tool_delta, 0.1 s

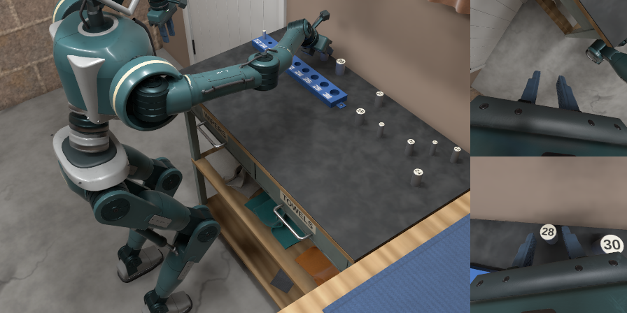R 237 1035 1532, 45 71 55, 77 1 -64, 46. L -295 1019 1635, 8 100 5, -45 8 -89, 30. Base. Camera 1884, -4 71 71, 100 6 0

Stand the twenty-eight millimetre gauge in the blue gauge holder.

R500500510500500500489 L500500500 B500500500
